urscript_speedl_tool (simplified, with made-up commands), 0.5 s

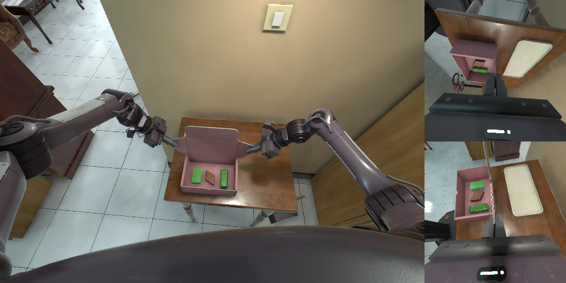R 154 683 392, -65 76 8, 15 2 99, 2. L -161 673 420, 59 81 -4, 4 2 100, 2. Base. Camera 1621, 0 84 54, 100 0 0

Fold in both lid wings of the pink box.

right: speedl(in_tool([0.015, -0.068, 0.017, -0.83, 0.03, 0.83]), a=5)
right: rq_move(255)
left: speedl(in_tool([-0.013, -0.067, 0.012, -0.74, -0.04, -0.87]), a=5)
left: rq_move(254)
set_base([0.000, 0.000, 0.000])
